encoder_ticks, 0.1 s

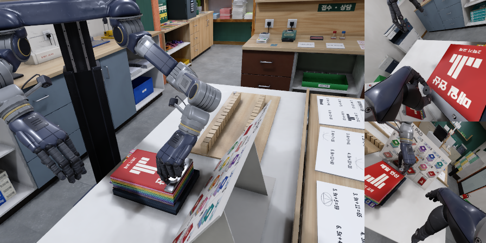R joints 23 66 -51 76 58 -80 -8, 605 -79 201, 1 0 -100, 73 69 0, 96, tips 15 -12 123, 21 106 124, 4 106 125, -13 107 122, -28 104 102. L joints 27 64 -49 46 76 -80 -66, 627 179 89, 1 0 -100, -31 95 0, 13, tips 14 -29 124, 15 -67 126, 7 -45 63, -10 -43 56, -22 -42 51. Torso joints 573. Base. Camera 1156 34 562, -83 29 -48, 36 93 -6
2311,2802,1467,2910,2710,1136,1958,96,15,-12,123,21,106,124,4,106,125,-13,107,122,-28,104,102,2350,2772,1488,2576,2917,1134,1299,13,14,-29,124,15,-67,126,7,-45,63,-10,-43,56,-22,-42,51,573,0,0,2048

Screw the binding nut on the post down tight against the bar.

2311,2802,1467,2909,2710,1136,1958,96,15,-12,123,21,106,124,4,106,125,-13,107,122,-28,104,102,2408,2717,1452,2723,2818,1227,1569,17,14,-25,124,15,-70,126,7,-45,63,-11,-42,56,-21,-41,51,573,0,0,2048
